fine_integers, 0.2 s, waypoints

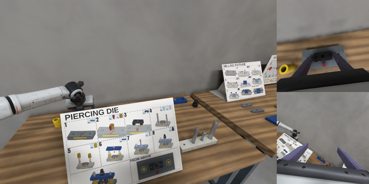R 371 -129 1395, 67 74 -7, 69 -59 42, 128. L 531 615 929, 37 34 -87, 68 -73 0, 86. Base. Head 28 28. Camera 151 43 1398, 78 41 -47, 47 -88 0
37099,-12928,139530,-17105,-12540,-19339,12800,53123,61459,92889,-26642,-10426,-7135,8577,0,0,0,4870,4904

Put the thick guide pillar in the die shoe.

37087,-12933,139548,-17102,-12540,-19342,12800,53036,61412,92990,-26641,-10425,-7133,8577,-21,-1,-1,4864,4903
